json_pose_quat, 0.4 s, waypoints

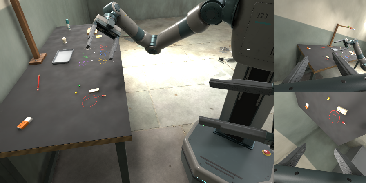R 456 -588 210, 80 41 -43, -60 50 -63, 100. L 603 -59 275, 12 -98 -14, -89 -17 43, 86. Camera 944 13 544, -62 -51 -60, -61 79 -4
{"right": {"position": [0.456, -0.588, 0.210], "rotation": [0.527, -0.493, 0.688, -0.078], "gripper": 0.100}, "left": {"position": [0.603, -0.059, 0.275], "rotation": [0.531, 0.663, -0.361, 0.383], "gripper": 0.086}}

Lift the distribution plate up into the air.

{"right": {"position": [0.464, -0.604, 0.164], "rotation": [0.402, -0.664, 0.625, -0.085], "gripper": 0.093}, "left": {"position": [0.597, -0.131, 0.243], "rotation": [0.553, 0.702, -0.313, 0.320], "gripper": 0.076}}
